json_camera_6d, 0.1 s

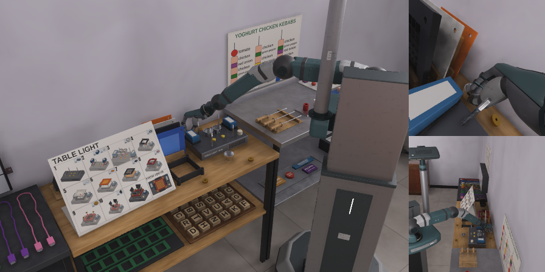R -82 -27 1871, -24 86 46, -80 -45 41, 14, tips 15 32 125, 24 61 125, 6 61 125. Base. Camera 1033, -3 -84 -54
{"arm": {"position": [-0.082, -0.027, 1.871], "rotation": [-0.553, 0.264, -0.791, -0.797, -0.446, 0.408], "gripper": 0.014, "thumb": [0.015, 0.032, 0.125], "index": [0.024, 0.061, 0.125], "middle": [0.006, 0.061, 0.125]}, "base": [0.000, 0.000, 0.000]}

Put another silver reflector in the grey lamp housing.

{"arm": {"position": [-0.082, -0.013, 1.878], "rotation": [-0.552, 0.263, -0.791, -0.797, -0.447, 0.407], "gripper": 0.014, "thumb": [0.015, 0.032, 0.125], "index": [0.024, 0.061, 0.126], "middle": [0.006, 0.061, 0.125]}, "base": [0.000, 0.000, 0.000]}
